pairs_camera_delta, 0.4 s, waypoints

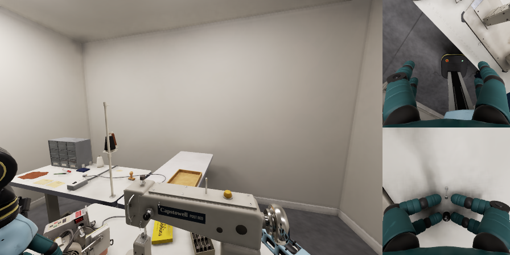R 228 568 570, 0 99 13, 46 -12 88, 13, tips 19 -15 109, 19 15 109, -19 15 109, -19 -15 108. L -305 278 218, 0 99 13, 88 -6 48, 112, tips 19 66 131, 19 -66 131, -19 -66 131, -19 66 131. Base. Head -29 7. Camera 629, 0 -99 -13

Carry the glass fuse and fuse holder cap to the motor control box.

R: position x=+2 y=+1 z=-1 grip=+4 thumb thumb_x=+0 thumb_y=-3 thumb_z=+1 index index_x=+0 index_y=+1 index_z=+1 middle middle_x=+0 middle_y=+3 middle_z=+1 ring ring_x=+0 ring_y=-3 ring_z=+1 | L: position x=+0 y=+0 z=+0 rotation rx=+0.0 ry=+0.0 rz=+0.0
